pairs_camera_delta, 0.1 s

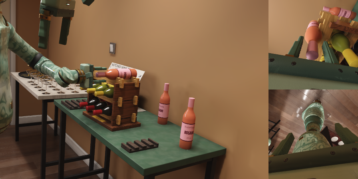R -221 -131 753, -22 93 28, -18 25 -95, 110. L -153 -73 1359, 77 -9 64, -7 97 22, 51. Base. Camera 495, 9 -98 -20

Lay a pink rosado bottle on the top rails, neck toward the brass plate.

R: position x=+0 y=+0 z=+0 | L: position x=+0 y=+1 z=+0 rotation rx=+0.1 ry=+0.1 rz=+0.1 grip=+7 | base forward=+0 left=+0 turn_left=+0.0
